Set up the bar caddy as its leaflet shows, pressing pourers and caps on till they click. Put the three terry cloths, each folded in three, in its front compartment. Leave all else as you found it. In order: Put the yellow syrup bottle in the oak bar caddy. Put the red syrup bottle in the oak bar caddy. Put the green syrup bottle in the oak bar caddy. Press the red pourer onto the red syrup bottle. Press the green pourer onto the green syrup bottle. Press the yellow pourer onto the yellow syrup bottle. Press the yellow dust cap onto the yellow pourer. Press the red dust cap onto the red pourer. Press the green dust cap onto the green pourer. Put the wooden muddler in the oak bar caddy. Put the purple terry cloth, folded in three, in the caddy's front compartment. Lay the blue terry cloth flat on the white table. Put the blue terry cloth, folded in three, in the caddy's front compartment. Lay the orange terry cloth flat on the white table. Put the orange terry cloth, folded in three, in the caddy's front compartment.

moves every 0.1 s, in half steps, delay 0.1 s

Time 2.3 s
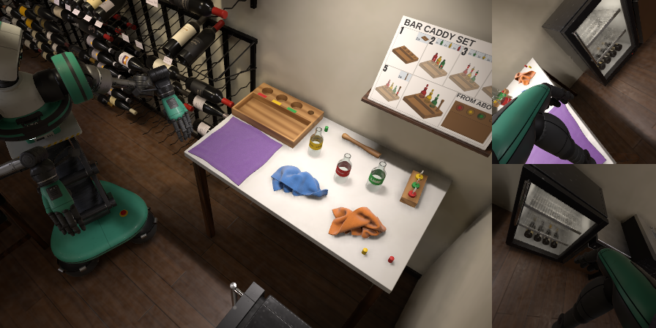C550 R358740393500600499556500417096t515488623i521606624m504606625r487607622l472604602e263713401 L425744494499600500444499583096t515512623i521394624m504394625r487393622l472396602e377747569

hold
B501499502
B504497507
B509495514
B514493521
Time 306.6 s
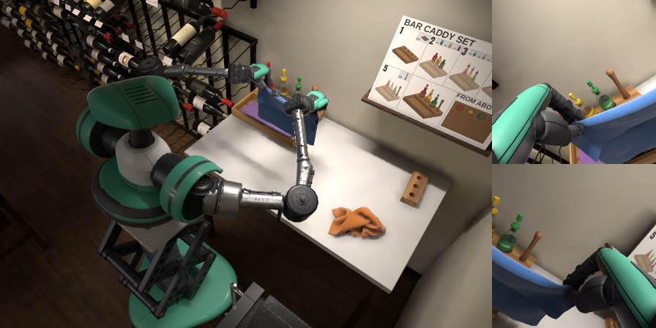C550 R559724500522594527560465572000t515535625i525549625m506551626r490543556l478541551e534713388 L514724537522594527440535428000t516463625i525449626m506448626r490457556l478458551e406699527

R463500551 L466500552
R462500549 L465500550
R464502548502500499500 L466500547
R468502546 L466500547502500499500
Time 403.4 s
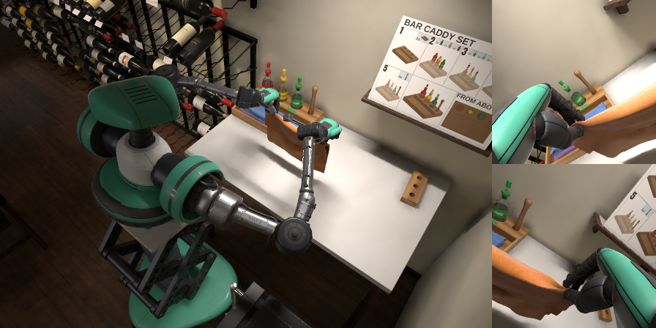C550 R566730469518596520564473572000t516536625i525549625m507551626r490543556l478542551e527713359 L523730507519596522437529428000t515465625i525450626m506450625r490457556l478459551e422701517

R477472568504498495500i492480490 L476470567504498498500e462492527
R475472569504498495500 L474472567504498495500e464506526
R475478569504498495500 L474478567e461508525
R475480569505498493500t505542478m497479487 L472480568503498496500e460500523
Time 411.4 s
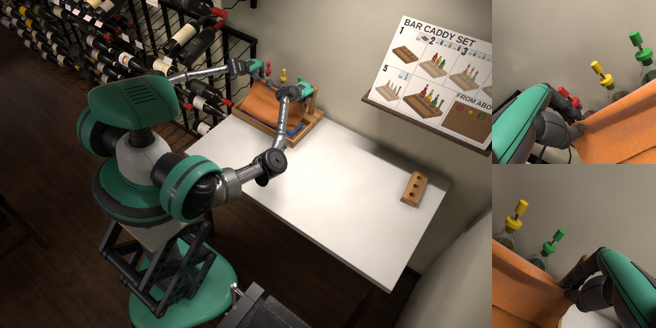C550 R558751549524593529559462571000t516536625i524549625m506551626r490543556l478542551e515726435 L512751587524593529441538428000t515465625i525450626m506449625r490457556l478459551e405713527

R495474494 L495476494
R495476494 L495476494
R495480494 L495478494e494484505
R495482494 L495482494
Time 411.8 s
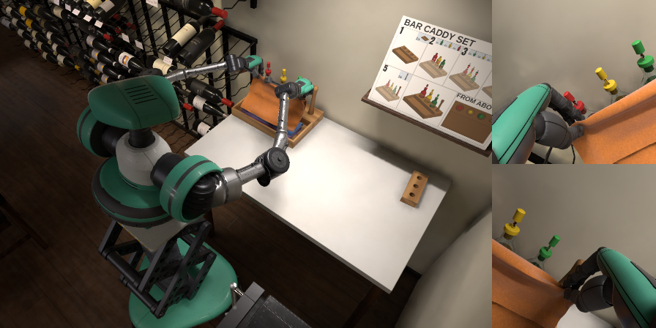C550 R557746548524593529559462571000t516536625i524549625m506551626r490543556l478542551e517725434 L511746586524593529441538429000t515465625i525450626m506449625r490457556l478459551e403711528

R495484496 L495484496
R498490496 L498490496
hold
hold
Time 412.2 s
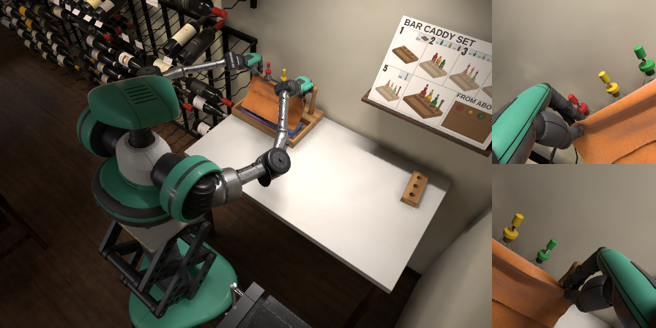C550 R557743547524593529559462571000t516536625i524549625m506551626r490543556l478542551e518724433 L511743585524593529441538428000t515465625i525450626m506449625r490457556l478459551e402709529

hold
hold
hold
hold
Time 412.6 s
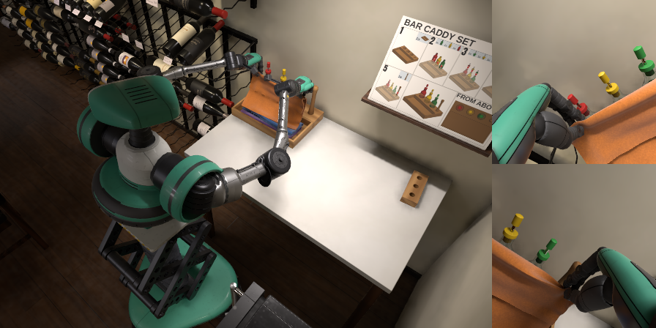C550 R557743547524593529559462571000t516536625i524549625m506551626r490543556l478542551e518724433 L511743585524593529441538428000t515465625i525450626m506449625r490457556l478459551e402709529

hold
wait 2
R501506502 L500506500
R505512504 L501512502
R506518508 L502518504
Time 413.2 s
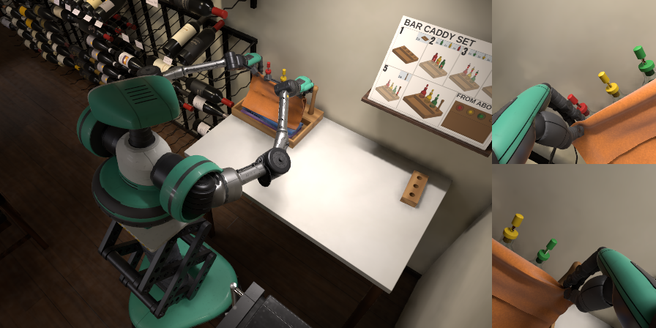C550 R557743547524593529559462571000t516536625i524549625m506551626r490543556l478542551e518724433 L511743585524593529441538428000t515465625i525450626m506449625r490457556l478459551e402710529

R508520507 L502520504501498502500
R506522508500498500500 L502522504
R506524508 L504522503500498500500
R506524508 L502522504
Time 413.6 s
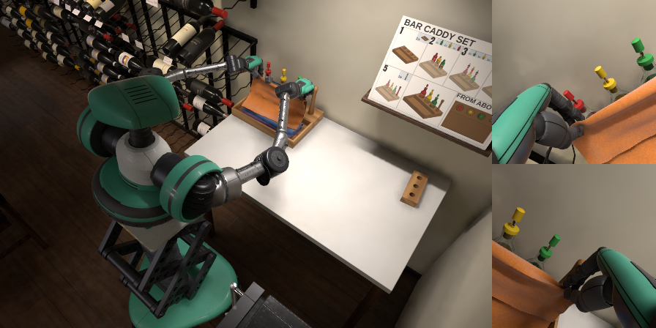C550 R558747549524593529559463572000t516536625i524549625m506551626r490543556l478542551e516725435 L511747586523593529441537428000t515465625i525450626m506449625r490457556l478459551e404711528

R506524508499498498500 L502524504500498500500
R505524506 L504524503
R505524504500498500500 L503522501500498500500
R505520504 L501516502
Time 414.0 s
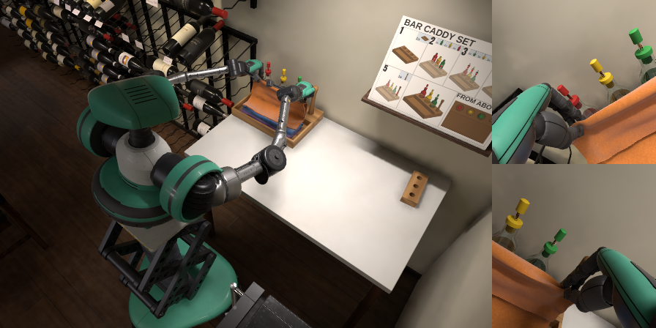C550 R559753551524593529557463573000t516536625i524549625m506551626r490543556l478542551e514725437 L512753587523593529442537427000t515465625i525450626m506449625r490457556l478459551e405714527

R504514503 L501514502502498499500
R503508501
hold
hold
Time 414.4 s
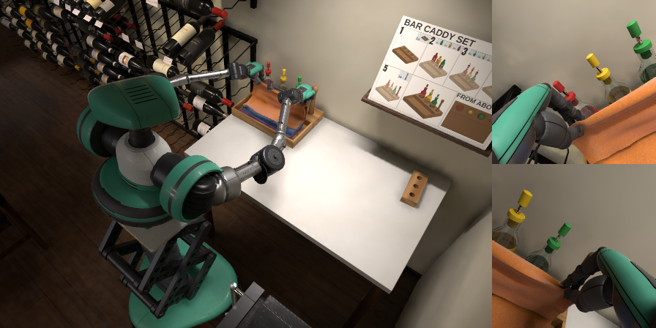C550 R560757551523593529557463573000t516536625i524549625m506551626r490543556l478542551e513726438 L512756587523593530443538427000t515465625i525450626m506449625r490457556l478459551e406715527

hold
hold
L498500501
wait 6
R495496494502500499500 L496498497500502500500
R490494489504502498500 L494500492501504497500
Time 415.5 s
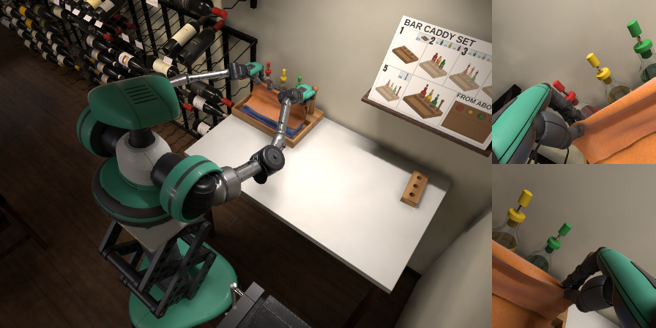C550 R560756551523593529557463573000t516536625i524549625m506551626r490543556l478542551e513726438 L512756587523593530443538427000t515465625i525450626m506449625r490457556l478459551e406715527

R488496486504504498500 L490500489501504497500
R487500484504504498500 L489500488501504497500
R486502482 L485502485502502499500
R485506481501500497500 L485506483502502499500
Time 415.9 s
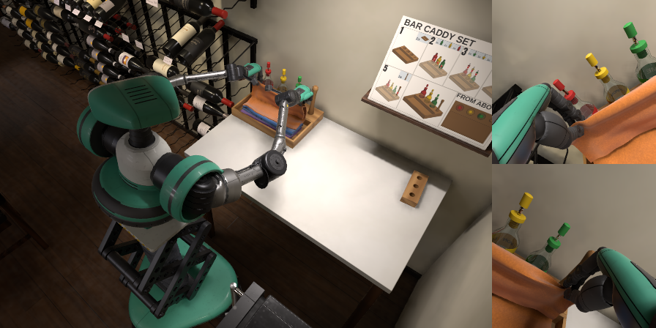C550 R558756549525592531558460571000t516536625i524549625m506551626r490543556l478542551e515729434 L511756585525592530442539429000t515465625i525450626m506449625r490457556l478459551e402716528

R485508481501500497500 L484508481504500498500e473502509
R484512481e511512474 L483510480
R484514481502500499500 L483512480502500499500
R484514481 L484514481
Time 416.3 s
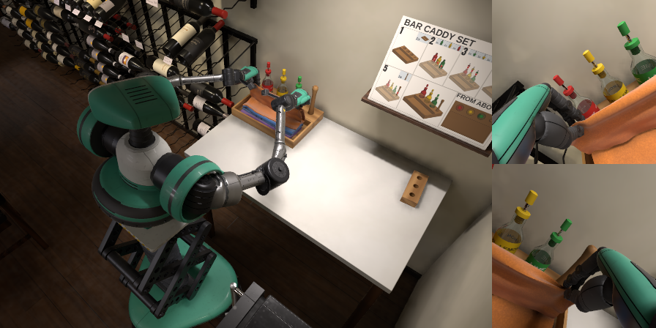C550 R554758545527591532558458570000t516536625i524549625m506551626r490543556l478542551e518733427 L507758581526591532442541430000t515465625i525450626m506449625r490457556l478459551e395717530

R484518479502500499500 L484516481501500497500
R485516481 L485516483
R486520482501500497500 L486520482502500499500
R488520486 L487520484504500498500
